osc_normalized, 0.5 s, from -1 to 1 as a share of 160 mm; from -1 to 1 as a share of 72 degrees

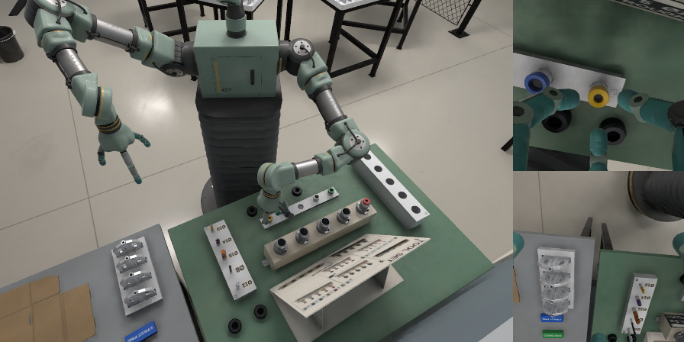R 397 -337 318, 0 0 -100, 0 100 0, 142, tips 0 -82 147, 71 41 147, -71 41 147. L 458 103 70, 0 0 -100, 93 -37 0, 42, tips 0 29 146, 25 -14 147, -25 -14 146. Base. Camera 980 32 1044, -59 2 -80, 3 100 1

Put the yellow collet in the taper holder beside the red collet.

[0.000, 0.000, 0.000, 0.000, 0.000, 0.000, -1.00, 0.000, 0.000, 0.000, 0.000, 0.000, 0.000, 0.000, 0.000, 0.000, 0.001, 0.000, -0.087, 0.000, 0.000, 0.000, 0.52, 0.000, -0.024, 0.000, -0.025, 0.013, 0.000, 0.022, 0.013, 0.000, 0.000, 0.000, 0.000]
